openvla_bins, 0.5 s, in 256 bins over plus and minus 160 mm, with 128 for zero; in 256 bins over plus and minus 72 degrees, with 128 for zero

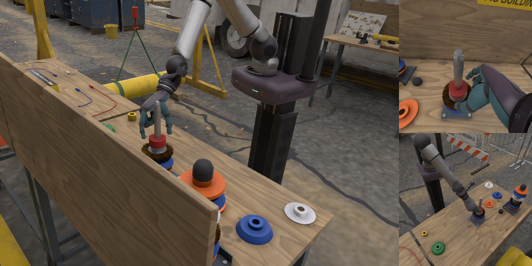R -137 -2 992, 17 99 3, -90 16 -41, 47, tips 15 5 125, 14 90 126, 7 44 66, -10 42 57, -22 41 52. Base. Camera 653, 6 -87 -48

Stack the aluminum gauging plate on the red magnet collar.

187 109 149 129 112 119 137 128 129 128 128 127 128 128 128 132 128 128 132 128 127 132 128 128 128
